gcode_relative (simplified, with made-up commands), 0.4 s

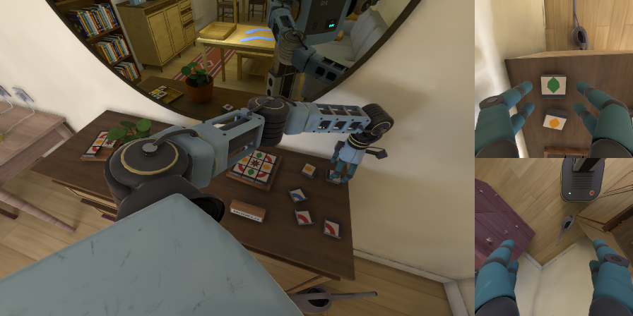R 365 -304 230, 0 0 -100, 0 100 0, 112, tips 19 -66 131, 19 66 131, -19 66 131, -19 -66 131. L 611 205 54, 0 0 -100, -80 -60 0, 63, tips 19 40 131, 19 -39 131, -19 -40 131, -19 40 131. Base. Head 58 50. Camera 96 64 589, 34 54 -77, 85 -53 0

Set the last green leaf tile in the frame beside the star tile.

T2 G91 G1 X-0.5 Y1.6 Z0.3 A0.0 B0.0 C0.0 S63.7
